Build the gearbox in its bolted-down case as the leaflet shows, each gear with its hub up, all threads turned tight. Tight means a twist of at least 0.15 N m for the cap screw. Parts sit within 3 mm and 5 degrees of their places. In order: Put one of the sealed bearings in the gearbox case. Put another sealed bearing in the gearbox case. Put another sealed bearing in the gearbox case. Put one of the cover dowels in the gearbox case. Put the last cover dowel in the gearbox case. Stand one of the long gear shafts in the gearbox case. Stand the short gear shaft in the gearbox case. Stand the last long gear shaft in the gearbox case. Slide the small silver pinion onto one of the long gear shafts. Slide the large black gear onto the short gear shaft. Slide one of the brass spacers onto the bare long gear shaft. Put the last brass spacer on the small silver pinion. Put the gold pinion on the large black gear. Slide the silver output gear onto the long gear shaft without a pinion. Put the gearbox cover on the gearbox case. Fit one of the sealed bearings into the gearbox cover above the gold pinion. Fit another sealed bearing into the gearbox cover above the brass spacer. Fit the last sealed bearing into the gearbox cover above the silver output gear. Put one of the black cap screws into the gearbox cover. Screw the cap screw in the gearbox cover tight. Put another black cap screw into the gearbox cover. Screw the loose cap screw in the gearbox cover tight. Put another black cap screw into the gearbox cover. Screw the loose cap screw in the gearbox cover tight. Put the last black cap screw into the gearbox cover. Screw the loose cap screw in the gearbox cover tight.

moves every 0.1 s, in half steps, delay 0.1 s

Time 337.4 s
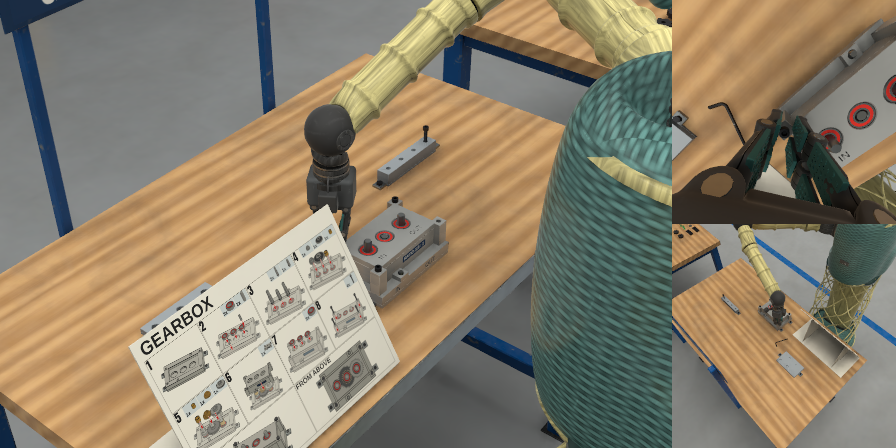C538 R492791616500600501600501495017e582682676

R500500498500400500500
R500500498500400500500
R500498500500400500500e496498498
R498498500500400500500
R500500500500400500500
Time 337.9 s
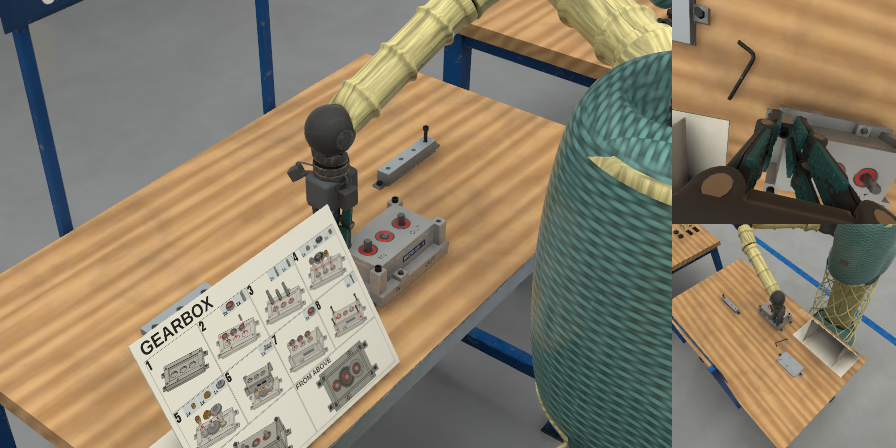C538 R492791616500600500556500583017e581680676

R500500498500400500500e500498500
R500498498500410500500
R500500498500426500483
R498498500500452500500
R500500498500478500500
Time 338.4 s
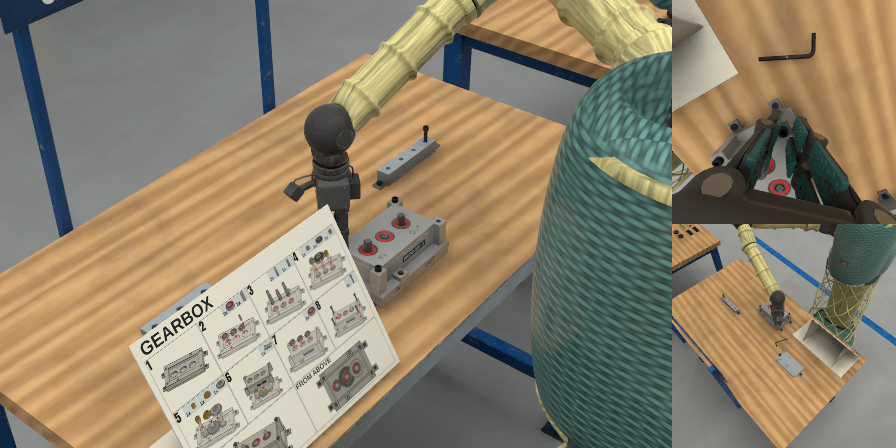C538 R492791616500600500483500599015e581679675

hold
hold
hold
R498502500502526500500
R498502500500554500500
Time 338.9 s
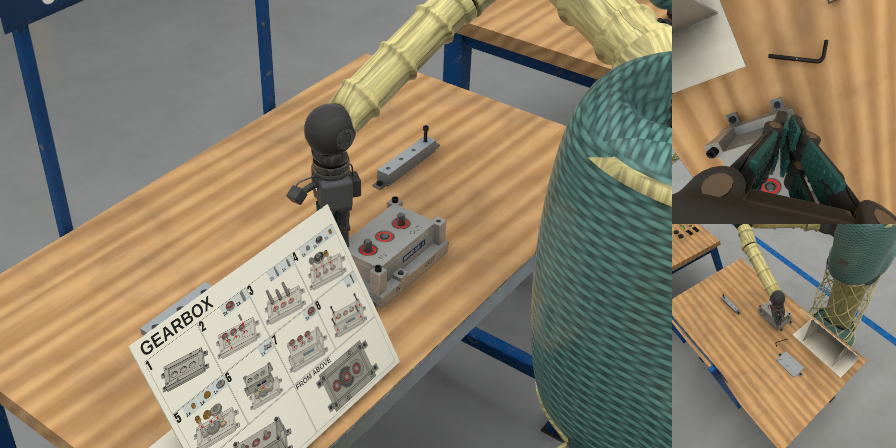C538 R492791616500600500476500597004e581679675

R498502500500578500500e502508502
R498502500500594500500
R498502500500600500500
R498502500500602500500e504508502
R498502500500602500500
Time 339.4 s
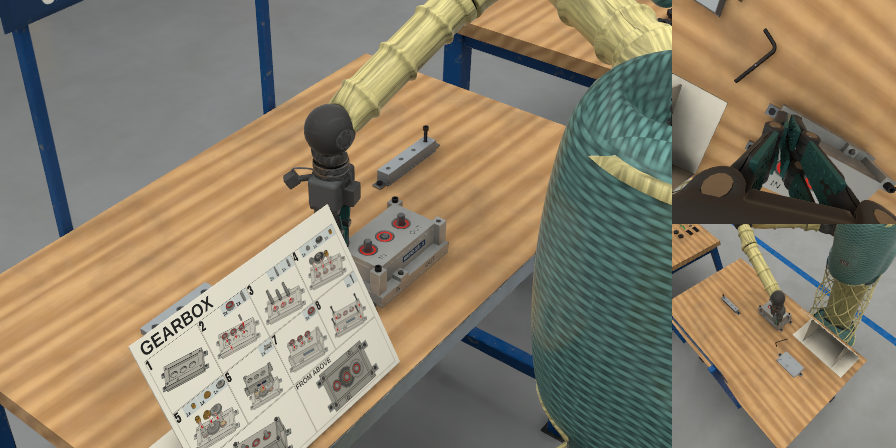C538 R492791616500600501560500580004e581680676

R498502500500602500500
R498502500500602500500e504508502
R498502500500602500500
R498502500500602500500
R498502500502602500500e502508502
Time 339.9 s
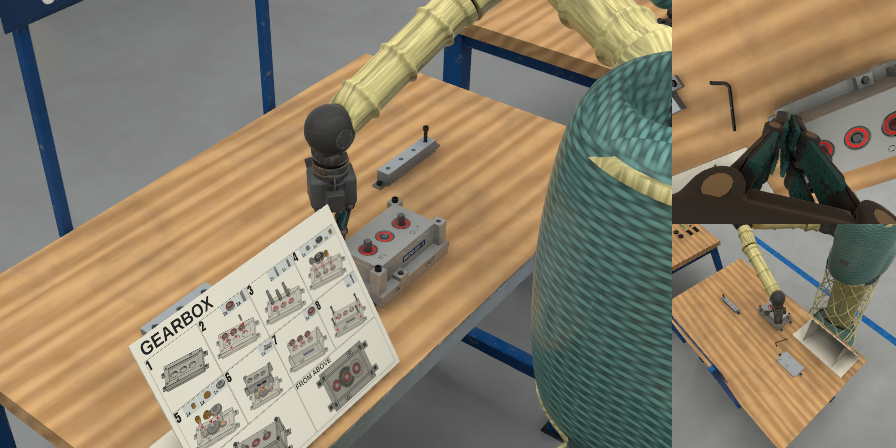C538 R492791616500600500600500499004e582681676

R498502500502602500500
R498502500500602500500
R498502500500604502500
R498502500500604502500e506508503
R498502500500602500500
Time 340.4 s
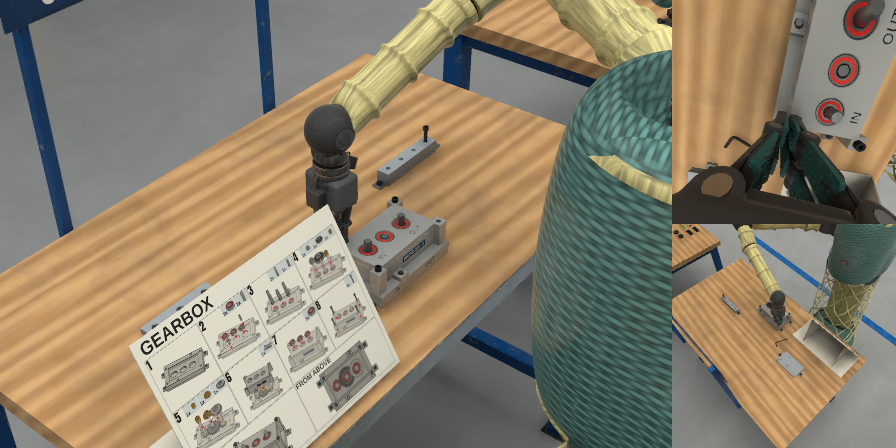C538 R492791616500600501565501424003e582682676

R498502500500602500500e504512502
R498502500500602500500
R498502500500602500500
R498502500500602500500e504508502
R498502500502602500500
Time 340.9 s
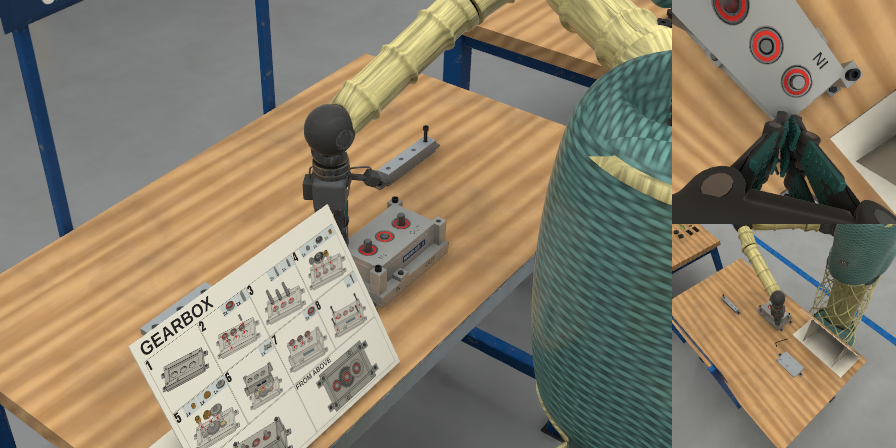C538 R492791616500600500477500403003e583684677

R498502500502602500500
R498502500500602500500e506512503
R498502500500602500500
R498502500500602500500
R498502500500602500500
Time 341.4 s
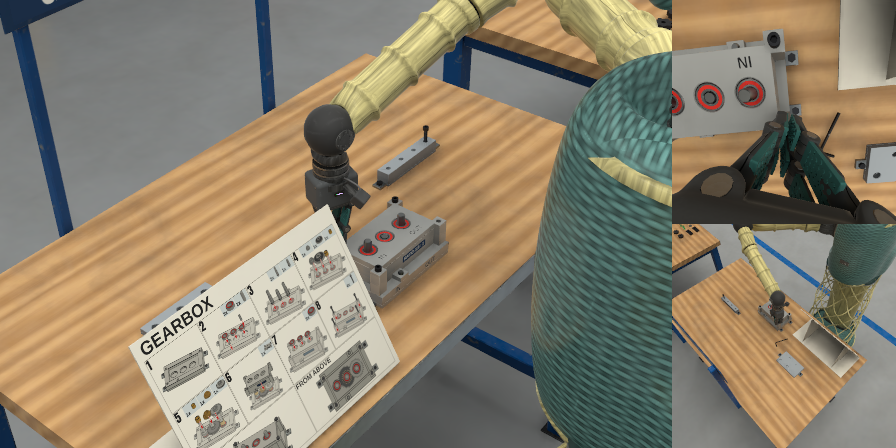C538 R492791616500600500408500462003e584686677

R498502500502602500500e504510502
R498502500502592500500
R498502500500576500511
R498502500500550500500
hold
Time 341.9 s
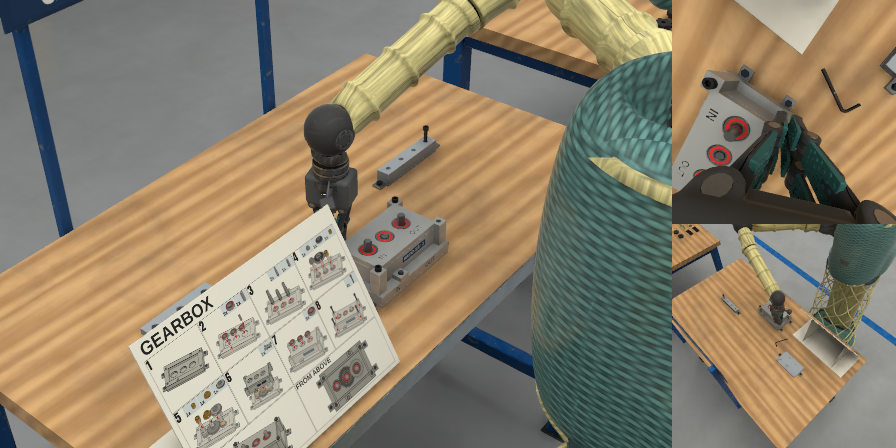C538 R492791616500600500409500541012e584687677

hold
hold
hold
R500500500500476500500
R500500500500448500500
R500498498500424500500e500498500
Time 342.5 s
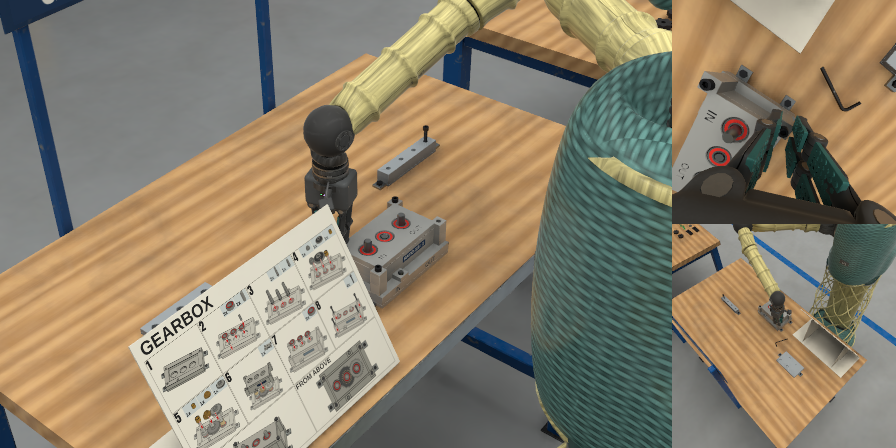C538 R492791616500600501406500533017e584687677

R500498498500408502500
R500500500500402502500
R500500500500400500500
R498498498500398500500e494496497
R498498498500398500500
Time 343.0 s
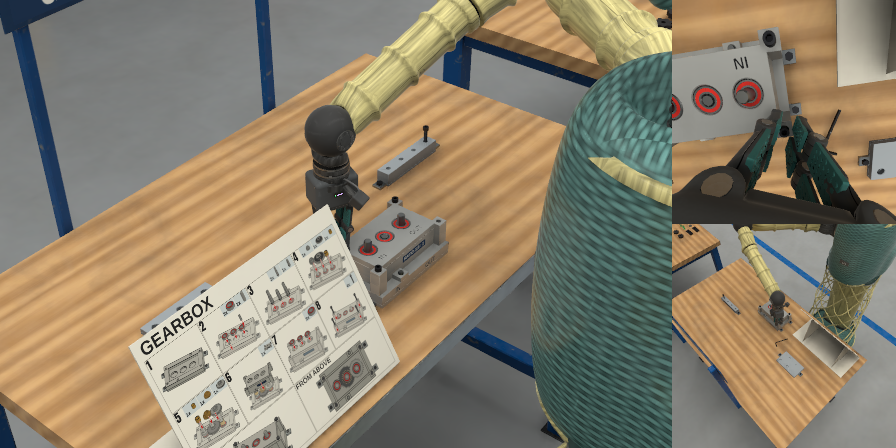C538 R492791616500600500419500441017e583686677

R500500500500400500500
R502500500500400500500e496496498
R500500498500400500500
R500500498500400500500
R500498500500400500500e496498498
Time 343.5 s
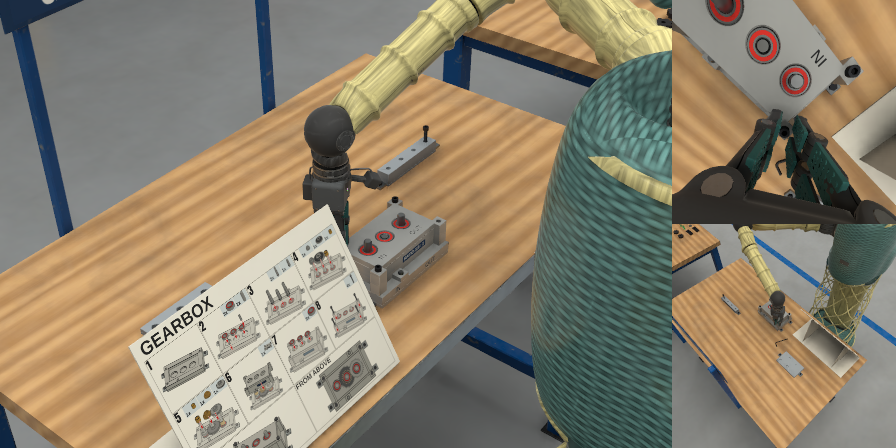C538 R492791616500600501501501400017e582684676

R500498500500400500500
R500500500500400500500
R500500498500400500500e500496500
R500500498500400500500
R500500500500400500500
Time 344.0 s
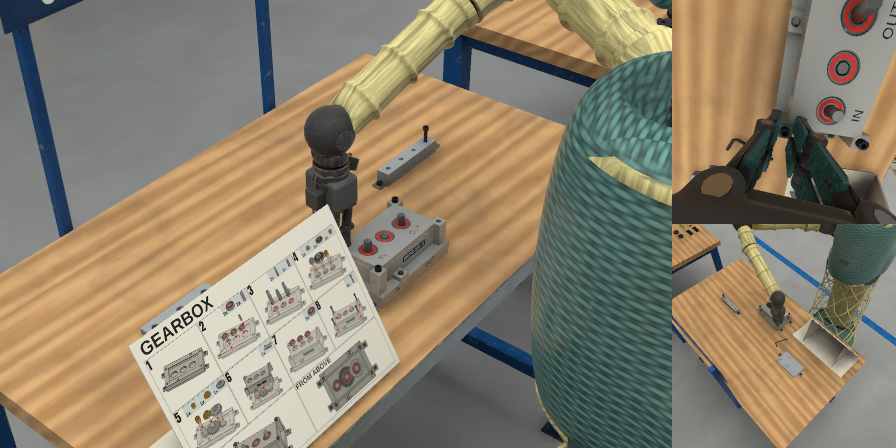C538 R492791616500600501581501442017e582683676

R500498500500400500500
R500498498500400500500e500498500
R500500498500400500500
R500500500500400500500
R500500500500398500500e496496498
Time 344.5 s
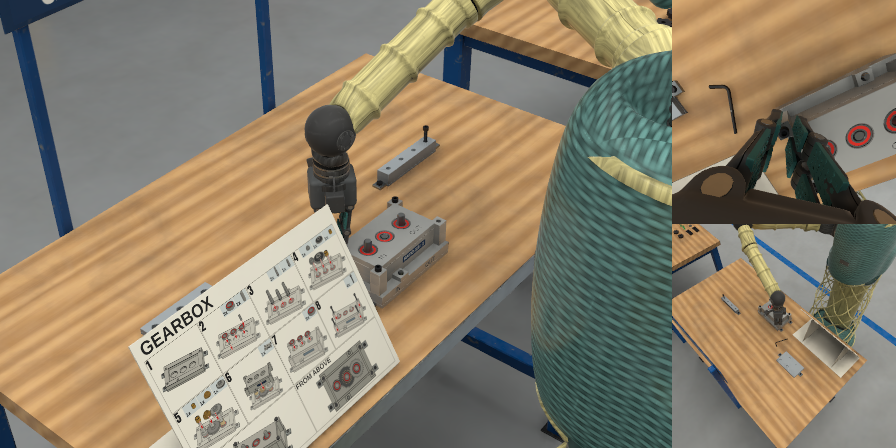C538 R492791616499600501598500522017e582681676

R500500498500398500500
R500500498500400500500
R498498500500400500500e494498497
R498498500500400500500
R500500500500400500500
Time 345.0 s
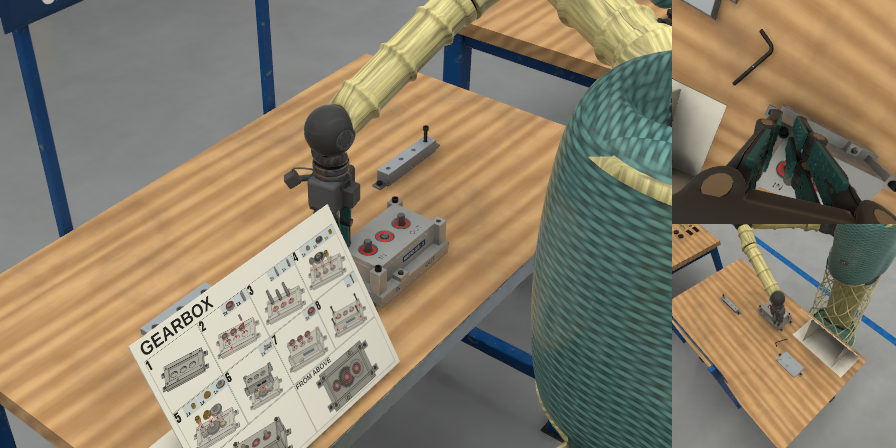C538 R492791616500600500530500595017e581680676

R500500498500410500500e496498498
R500498498502426500483
R500500498500452500500
R500500500500480500500
hold
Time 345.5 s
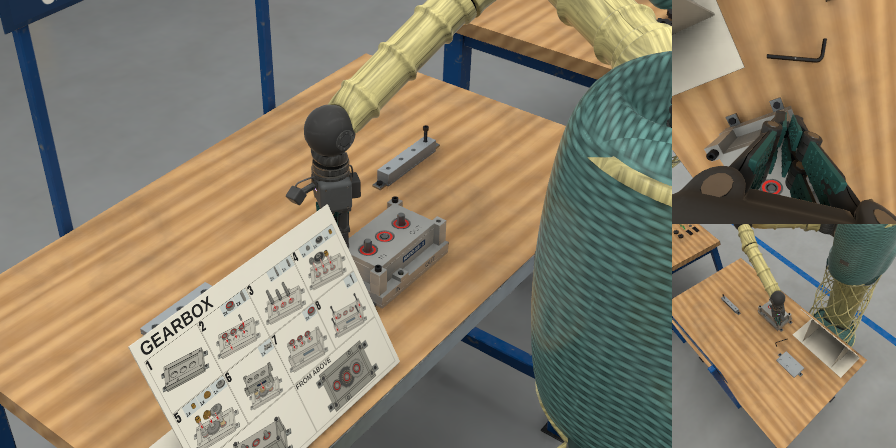C538 R492791616500600500474500597004e581679675

hold
R498502500
hold
hold
R498502500500526500500
R498502500500554500500
